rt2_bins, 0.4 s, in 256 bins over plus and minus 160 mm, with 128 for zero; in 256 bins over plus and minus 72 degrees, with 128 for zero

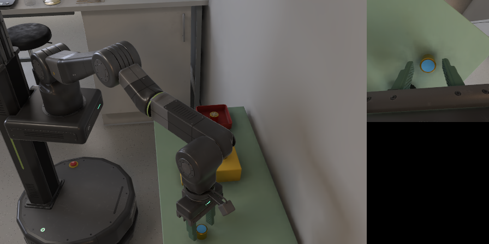R 625 -543 872, 6 -5 -100, -62 -78 0, 52. Camera 642 -1080 1648, -9 77 -63, 99 11 0

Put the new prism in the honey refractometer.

0 128 128 125 128 128 128 135
